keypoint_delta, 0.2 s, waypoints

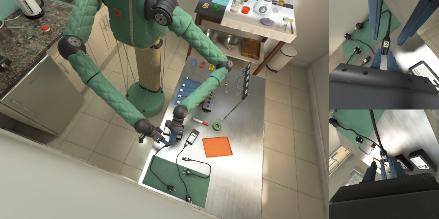R 57 925 261, 65 73 -21, -42 58 70, 44. L 99 953 266, -21 69 -69, -42 57 70, 17. Camera 1041, 5 88 46, 100 -6 0

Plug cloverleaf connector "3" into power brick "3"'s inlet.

R505519489500501500500501500 L500500499507491489493510512
